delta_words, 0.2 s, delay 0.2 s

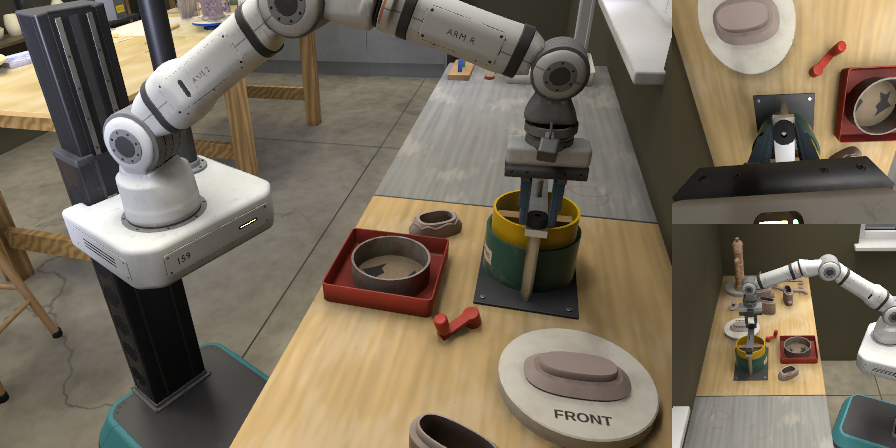R 282 427 714, 0 100 0, -96 0 28, 30. Base. Camera 594, -3 51 86, 100 6 0

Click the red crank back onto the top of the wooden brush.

R right 0 ccw 1 open 15
